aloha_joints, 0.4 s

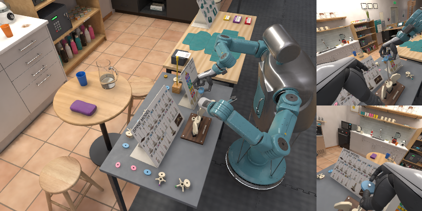R joints 111 3 -77 96 58 -92 113, 518 115 1061, 11 42 -90, 97 -24 0, 16, tips 17 25 107, 17 68 107, 6 45 63. L joints 100 70 -56 90 122 -83 1, 489 306 1116, -21 -43 -88, -81 58 -8, 69, tips 15 11 123, 15 -103 125, 6 -43 74. Torso joints 217. Base. Camera 607 1154 1988, 11 -69 -71, -99 -12 -4
[1.746, 1.216, -0.985, 1.577, 2.131, -1.457, 0.017, 0.72, 0.015, 0.011, 0.123, 0.015, -0.103, 0.125, 0.006, -0.043, 0.074, 1.943, 0.048, -1.352, 1.681, 1.007, -1.601, 1.974, 0.17, 0.017, 0.025, 0.107, 0.017, 0.068, 0.107, 0.006, 0.045, 0.063, 0.217, 0.000, 0.000, 0.000]

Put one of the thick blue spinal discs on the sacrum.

[1.745, 1.216, -0.985, 1.576, 2.131, -1.456, 0.016, 0.72, 0.015, 0.011, 0.123, 0.015, -0.105, 0.125, 0.006, -0.043, 0.074, 1.829, 0.067, -1.472, 1.752, 0.882, -1.532, 2.066, 0.01, 0.017, 0.031, 0.105, 0.018, 0.063, 0.105, 0.006, 0.045, 0.063, 0.217, 0.000, 0.000, 0.000]
